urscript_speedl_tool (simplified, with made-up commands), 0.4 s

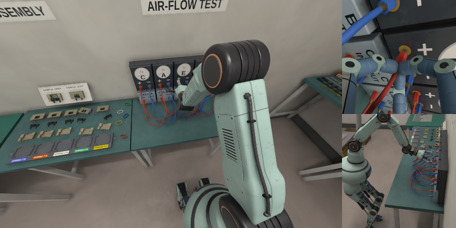R 61 530 626, -6 33 94, 67 -69 29, 2, tips 0 -10 133, 5 3 132, -9 6 134. Base. Head -10 54. Camera 693, 0 81 59, 100 0 0

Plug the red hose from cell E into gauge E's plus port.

speedl(in_tool([0.007, 0.003, 0.025, 0.00, 0.00, 0.00]), a=5)
rq_move(255)
set_thumb([0.000, 0.000, 0.000])
set_index([0.000, 0.000, 0.000])
set_middle([0.000, 0.000, 0.000])
set_base([-0.001, 0.000, 0.000])
set_head([0.00, 0.00])
